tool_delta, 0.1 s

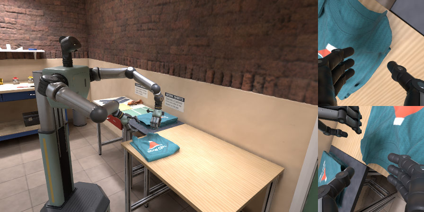R -155 615 1419, 75 63 22, -28 60 -75, 61, tips 0 -40 145, 23 39 147, 0 39 146, -23 39 147. L 5 623 1448, -4 100 -9, 41 10 91, 61, tips 0 40 145, 23 -39 147, 0 -39 147, -23 -39 147. Base. Camera 737, 1 30 95, 100 -4 0

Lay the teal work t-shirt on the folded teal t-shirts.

R489503514492484511501t500500500i500500500m500500500r500500500 L500500500500500500501t500500500i500500500m500500500r500500500 B500500500
